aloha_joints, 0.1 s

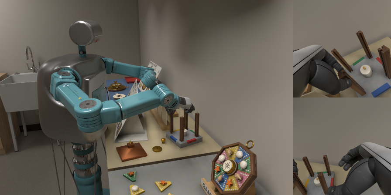R joints 82 52 -72 92 -76 45 -149, 566 -140 252, -18 68 -71, 97 25 -1, 52, tips 16 13 124, 21 80 125, 4 80 125. L joints 81 18 -82 104 38 -105 114, 522 54 162, 10 -14 -99, -82 -57 0, 2, tips 16 -35 124, 16 -60 125, 6 -44 66. Torso joints 305. Base. Camera 566 -1136 648, -14 94 -32, 99 14 -4
[1.418, 0.314, -1.425, 1.811, 0.659, -1.831, 1.994, 0.02, 0.016, -0.035, 0.124, 0.016, -0.060, 0.125, 0.006, -0.044, 0.066, 1.424, 0.901, -1.255, 1.607, -1.333, 0.778, -2.603, 0.54, 0.016, 0.013, 0.124, 0.021, 0.080, 0.125, 0.004, 0.080, 0.125, 0.305, 0.000, 0.000, 0.000]

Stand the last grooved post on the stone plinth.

[1.409, 0.314, -1.430, 1.808, 0.649, -1.823, 1.997, 0.00, 0.018, -0.056, 0.116, 0.019, -0.039, 0.116, 0.006, -0.044, 0.066, 1.424, 0.901, -1.255, 1.607, -1.333, 0.778, -2.603, 0.55, 0.016, 0.012, 0.124, 0.021, 0.080, 0.125, 0.004, 0.081, 0.125, 0.305, 0.000, 0.000, 0.000]
